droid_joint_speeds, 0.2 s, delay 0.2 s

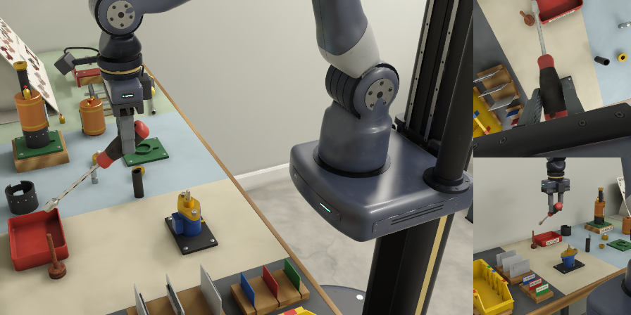R joints 1 29 79 0 69 3, 532 -9 1090, 4 0 -100, -6 -100 0, 33. Torso joints 563. Base. Camera 667 758 1519, -35 -78 -52, -91 40 0

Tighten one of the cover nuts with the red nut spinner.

[-0.10, 0.04, -0.21, -0.14, 0.48, -0.79, 1.00, 0.000, 0.000, 0.000, 0.00]
